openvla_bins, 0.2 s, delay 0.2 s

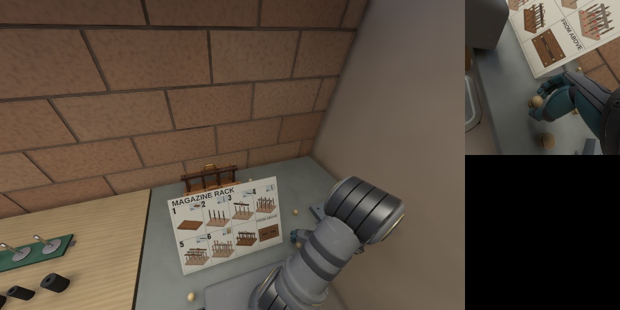R 279 373 647, 0 79 61, -72 -42 54, 32, tips 13 17 104, 20 61 105, 5 61 105. Base. Camera 719, 0 -79 -61

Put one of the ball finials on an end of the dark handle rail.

128 129 128 128 128 128 67 128 130 128 128 127 128 128 127 128 128 128 128
